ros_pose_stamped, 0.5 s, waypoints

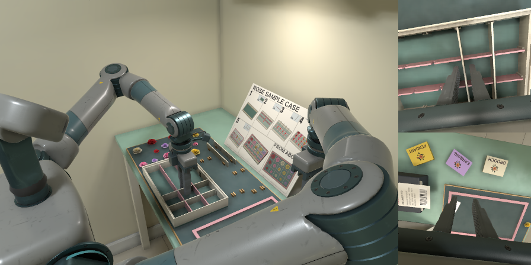R 627 -256 173, 0 0 -100, -99 13 0, 34. L 484 141 37, 0 1 -100, -14 -99 -1, 22. Base. Camera 76 -582 727, 48 73 -49, 82 -57 -5
right_pose: {position: {x: 0.6270, y: -0.2558, z: 0.1729}, orientation: {x: -0.659, y: 0.752, z: -0.001, w: 0.003}}
right_gripper: {position: 0.0337}
left_pose: {position: {x: 0.4842, y: 0.1413, z: 0.0374}, orientation: {x: -0.997, y: 0.072, z: -0.001, w: 0.005}}
left_gripper: {position: 0.0221}
base: {forward: 0.0000, left: 0.0000, turn_left: 0.000}

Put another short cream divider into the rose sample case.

right_pose: {position: {x: 0.6270, y: -0.2560, z: 0.1727}, orientation: {x: -0.659, y: 0.752, z: -0.001, w: 0.003}}
left_pose: {position: {x: 0.4969, y: 0.1477, z: 0.0764}, orientation: {x: -0.992, y: 0.125, z: 0.000, w: 0.002}}
